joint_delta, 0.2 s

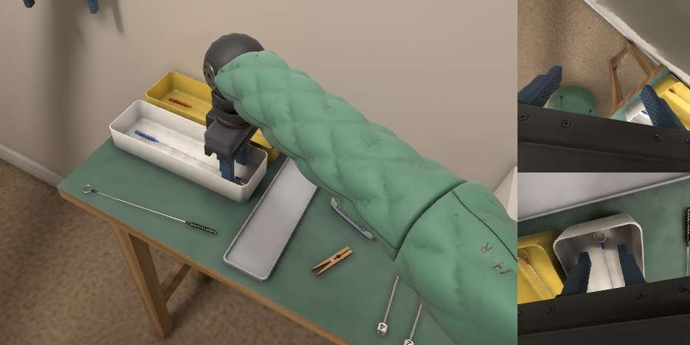R joints -47 103 41 117 95 -80 -31, 627 -509 32, 0 0 -100, -92 39 0, 38. L joints 81 2 -58 71 69 -116 61, 868 -158 172, 0 0 -100, 0 -100 0, 110. Torso joints 457. Camera 159 -558 587, 64 1 -77, 8 -100 5

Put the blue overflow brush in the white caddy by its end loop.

R534504515498529461500500
